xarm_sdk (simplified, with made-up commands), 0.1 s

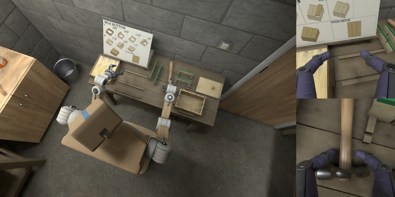R 580 -194 18, 44 10 -89, 22 -97 0, 40, tips 0 -28 146, 0 28 146. L 519 225 201, 81 -11 -57, -14 -99 0, 59, tips 0 38 146, 0 -38 146. Base. Camera -4 -227 1385, 29 12 -95, 35 -94 -1
right.set_servo_cartesian([579.6, -194.4, 18.2, -179.9, -27.0, 12.9])
right.set_gripper_position(267)
right.move_thumb(0.0, -28.4, 145.8)
right.move_index(0.0, 27.9, 146.4)
left.set_servo_cartesian([518.5, 225.4, 201.5, 179.8, -55.2, -7.8])
left.set_gripper_position(400)
left.move_thumb(0.0, 38.3, 145.7)
left.move_index(0.0, -37.6, 146.4)
base.move(0.0, 0.0, 0.0)

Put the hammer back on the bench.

right.set_servo_cartesian([579.7, -194.4, 18.1, -179.9, -27.0, 12.9])
right.set_gripper_position(208)
right.move_thumb(0.0, -24.4, 145.8)
right.move_index(0.0, 22.9, 146.4)
left.set_servo_cartesian([518.6, 225.3, 201.5, 179.6, -55.2, -7.6])
left.set_gripper_position(403)
left.move_thumb(0.0, 38.2, 145.8)
left.move_index(0.0, -37.5, 146.5)
base.move(0.0, 0.1, 0.0)
